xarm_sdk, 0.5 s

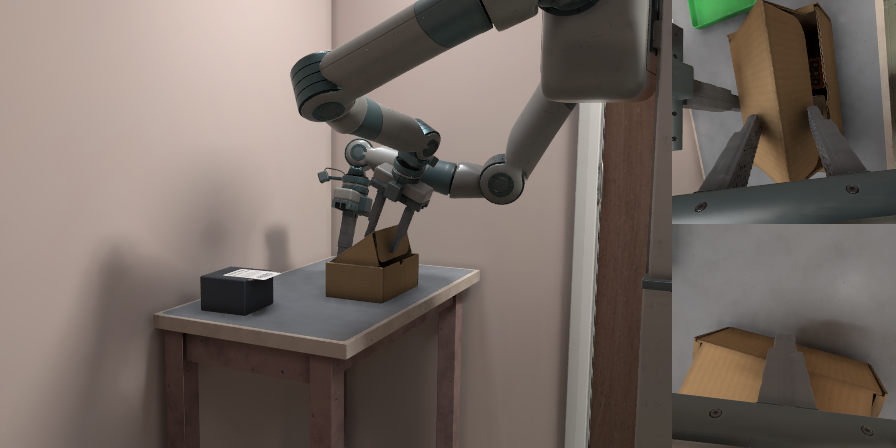R 632 -126 65, 6 26 -96, 5 -97 -26, 0. L 518 -103 129, 42 -21 -88, -90 0 -43, 56. Base. Camera -190 1446 392, 47 -87 -13, -88 -47 0
right.set_servo_cartesian([631.6, -126.3, 65.4, -165.1, -4.0, 2.0])
right.set_gripper_position(0)
left.set_servo_cartesian([517.6, -103.3, 128.5, -154.2, -10.8, -95.0])
left.set_gripper_position(371)
base.move(0.0, 0.0, 0.0)

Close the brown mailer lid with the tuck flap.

right.set_servo_cartesian([630.2, -125.9, 64.5, -165.0, -3.8, 2.1])
right.set_gripper_position(7)
left.set_servo_cartesian([514.6, -103.3, 117.3, -154.5, -10.8, -95.0])
left.set_gripper_position(358)
base.move(-0.1, -0.1, 0.0)
